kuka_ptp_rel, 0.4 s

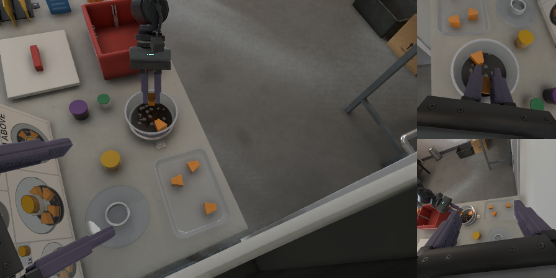R joints 67 25 -106 93 -22 16 -120, 375 106 1193, -22 81 -55, 97 15 -17, 94. L joints -2 39 -116 65 67 -16 -115, 85 276 889, 66 -21 -72, -31 -95 0, 19. Torso joints 772. Camera 485 156 1497, -36 31 -88, 39 91 16

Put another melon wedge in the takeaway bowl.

L: PTP_REL {A1 -2.12, A2 -5.02, A3 2.28, A4 -10.87, A5 -2.51, A6 2.35, A7 5.24}
L: GRIP(15.6)
